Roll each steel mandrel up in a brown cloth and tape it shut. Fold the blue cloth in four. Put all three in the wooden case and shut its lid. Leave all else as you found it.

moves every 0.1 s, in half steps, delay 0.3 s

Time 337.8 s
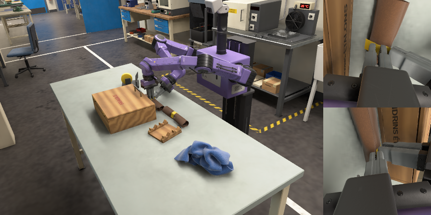C529 R477683614427554458453416473002e487623709 L471684610501600500586500551008e549622581

R505516503503500495500
R505512505
R503508503
R502506501501500498500
R502506499
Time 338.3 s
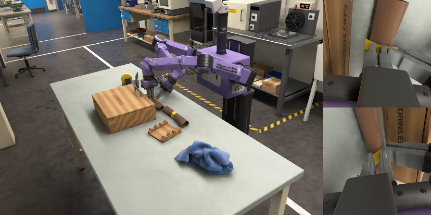C529 R478686614429557459450418471012e487624709 L471684610501600500586500550008e549622581

R502508499501500498500
R500506500501500498500
hold
hold
R500502500
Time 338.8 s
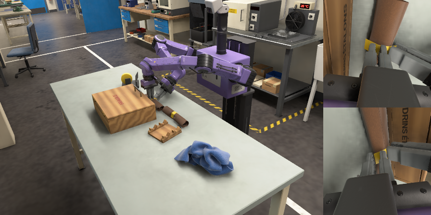C529 R479687614430559459449419471013e487624709 L471684610501600500586500550008e549622581

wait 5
R498502501
hold
hold
hold
hold
R496502499
hold
R495502497
Re496510501
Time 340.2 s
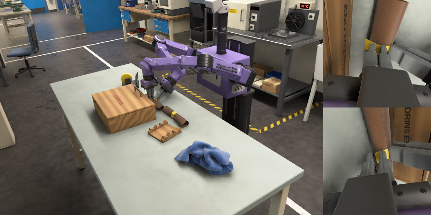C529 R479688615430559459449420470013e487624709 L471684610501600500586500550008e549622581

R497504497
R496504499
hold
R495504497
hold
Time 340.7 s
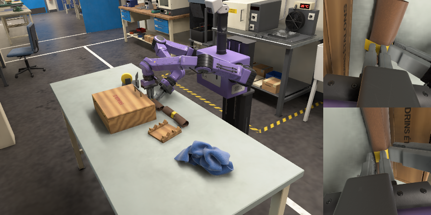C529 R478688614430559459449419470013e486625709 L472684610501600500586500550008e549622581

R493504498
hold
hold
R498502499 L498502499
hold
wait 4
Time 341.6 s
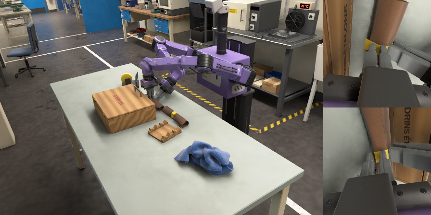C529 R478688614430559459449419470013e486625709 L471684610500600500586500550008e549622581

R502498501
R507494504 L500504500
R517486510
R526476518
R534462532
R535452544
R529448552499502496500e517480560 L500498500
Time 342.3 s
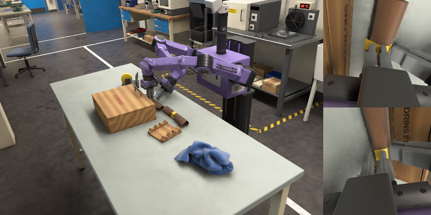C529 R480686616430559459449419470013e487624710 L471684610501600500586499550008e549622581

R518450557500504492500 L502490499501500502522
R509454560498508486500 L505486503
R502456564498512480503 L509486504500500500529
R498458565497516474500 L512492507
R494462568498518470503 L510498505
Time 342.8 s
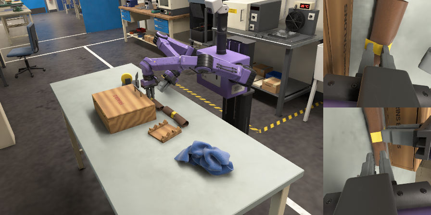C529 R486676626432562460445421472013e491620723 L472683610500600500586500550030e550621580

R492466567496520466500 L505504505
R491468565496520466500 L502508501
R490470561498522465500e523524560 L500512500
R492472559499522467504 L500516500
R491474557499524469500 L500520500
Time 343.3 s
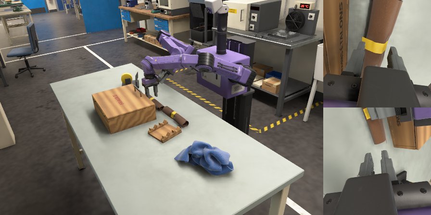C529 R485668641442574466426435482018e497622741 L473683612500600500586500550045e550620580

R491476555499526469500 L500520500
R491476555499530469500 L502520499
R491476555501532468504 L502520499
R493478554503534466500 L502520499
R492478552503536466500 L500518500
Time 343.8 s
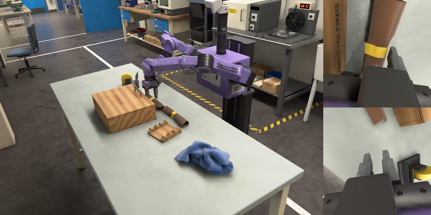C529 R483662653456586474412453497022e502626750 L473687611501600500586499550045e550621580

R491480550503536468500 L500516500
R492480546502534470503 L500512500501500502493
R493484541503530474500 L502508499
R493486535502526479500 L502504499500500500490
R494490524503520482500
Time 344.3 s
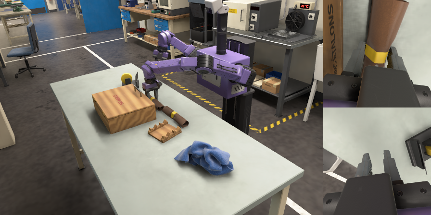C529 R481657664472595484405475520029e505626753 L473690612500600500586500550045e550622579

R497492518502514487500 L500500500500498500490
R498496509502508493500 L500500500500500500490
L500498500500500500490
L500500500500500500490
hold
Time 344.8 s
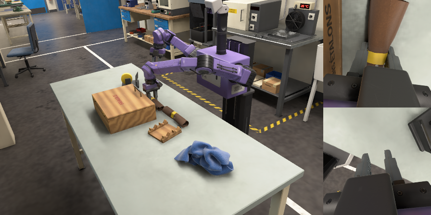C529 R480655669482598489407487533029e506625754 L474691612500600500586500551034e550622579

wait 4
R500500500500502500500 L500500500500500500512
R500500500499504498500 L500498500500500500518
R500500500499506498500 L500494500
R500500500499508496500 L500486500
R498500499501512496500 L502476499
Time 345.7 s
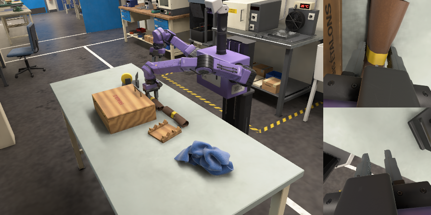C529 R480655669482598489407487535029e506625754 L474691612500600500586500551052e550622579

R498500499501514496503e494498493 L502466501
R498500499501514496500 L502454501
R498500499501514496500 L504446501
R498500499498514494500 L510444499500494500500
R499500498498514494500 L520446498500488500500e520472490
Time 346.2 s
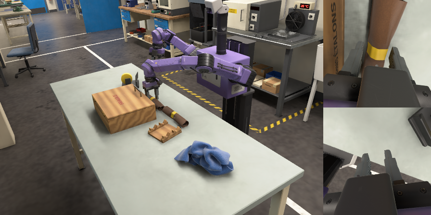C529 R480655669484598491410490542029e505624753 L474685612500600500586500551052e551620580

R499500496501514496500 L534450495500480500500
R498500494501514496500 L545454489500472500497
R497502490501514496500 L552462485500468500500
R496504487501516496500 L555468482500464500500
R495506483501516496503 L553478481499464498500
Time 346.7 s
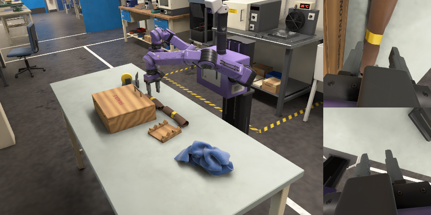C529 R479655669487599493415493551032e505622752 L479674611499600500581500559049e556612577

R494506479501516496500 L550484479499464498500
R493508475501516496500 L550490477499464498500
R494508473501516496500 L553492474499462498500
R494508471501518496500 L556492471500460500500
R495508466501518496500 L558492469502456499500e553472474
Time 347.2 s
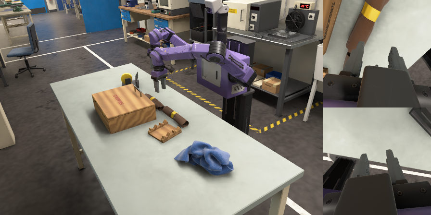C529 R478657665490599494421495561035e504619748 L490669607499600500562501578049e566603573

R494510464501518496503 L557492467502456499500e556474476
R493512462501516496504 L559492465501454498497e557474480
R492512463501516496500 L559492465499454498500e560474485
R492512463501518496500 L560492464499454498500
R493512462501518496500 L559494465499454498500
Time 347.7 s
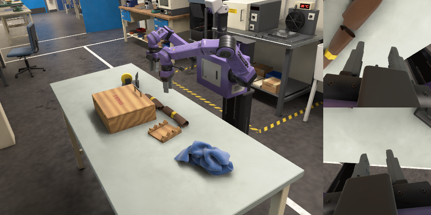C529 R476659658493600497430497571039e501614740 L502668600499600500534500594046e578597568

R493512462501516498500 L558494463499454498500
R493512462501516498500 L557496465500454500500
R493512462501516496503 L557496465500456500500
R494510464499514496500e488496464 L555496466500458500500e557494482
R495510466499512496500e488498466 L551496467499460498500e550504471
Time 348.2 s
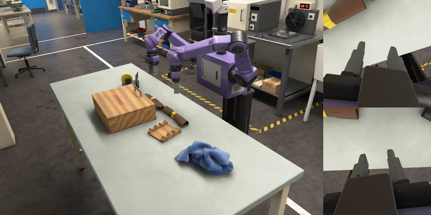C529 R475661650496600499439498579039e499611731 L514666593500600500500500600046e591591566

R495510468499512498500e489498468 L545496468499462498500e543512463
R496510470501512498500 L542496471499464498500e542516463
R496508472501510498500 L538498474499468498500e538518464
R495508476499510498500 L535498477500472500500e534520465
R496506480499508498500 L529498479500476500500e529518471
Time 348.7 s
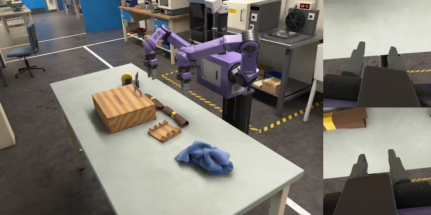C529 R474664642499600500447500585042e497610723 L525665586500600500471500596046e603592560

R498506484500506500500 L525498485500480500500e524514476
R499504488500504500500 L518498489499486498500e516512483
R498502492 L512500492499490498500e508512485
hold
R499500498
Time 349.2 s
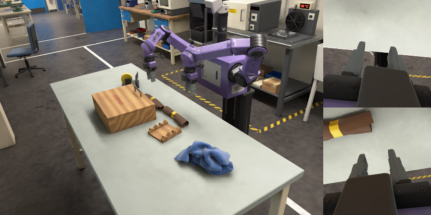C529 R473665638500600500452500588042e496609719 L531665581500600500454500589046e609596554

L500498500500500500500
L500498500
hold
hold
R500496500 L500496500
R500484500e500484500 L500484500e500484500
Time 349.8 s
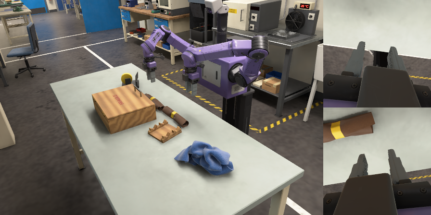C529 R473665637500600500452500588042e496609718 L532665581500600500453500588046e610597553

R500466500e500466500 L500466500e500466500
R500448500e502450499 L500448500e500450500
R500436500e504442499 L500436500e502444501
R500436500e502442499 L500438500e502444501
R500440500e502444499 L500442500e501444502
R500446500e500446500 L500448500e500446500
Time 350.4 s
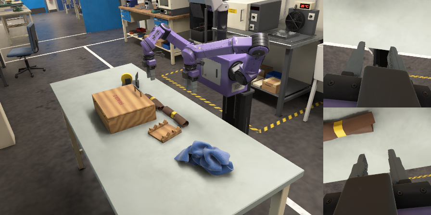C529 R473659637500600500452500588042e497602718 L532659581500600500453500588046e610590553

R500452500e498448501 L500452500e499448498
R500464500e496456501 L501464502e497454497
Le499470496
hold
L499498498
